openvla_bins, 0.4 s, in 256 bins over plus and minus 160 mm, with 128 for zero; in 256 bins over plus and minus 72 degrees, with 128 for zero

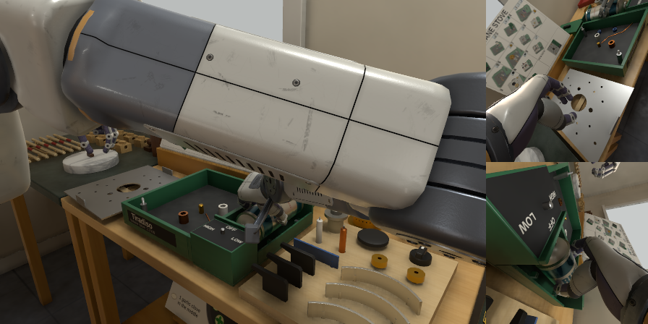R 50 106 716, 33 55 77, -77 -33 55, 60, tips 15 8 125, 24 83 125, 6 83 125, -11 43 56, -22 42 51. L -374 -36 878, 4 94 34, -97 12 -22, 24, tips 15 -27 124, 24 -66 125, 7 -67 125, -10 -40 66, -21 -39 59. Base. Camera 1186, -3 -94 -34

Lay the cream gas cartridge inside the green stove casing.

128 134 130 128 128 128 122 128 128 128 128 128 128 128 128 128 128 128 128 128 128 128 128 128 128 128 128 128 64 128 128 128 128 128 128 128 128 128 128 128 128 128 128 128 128 128 128
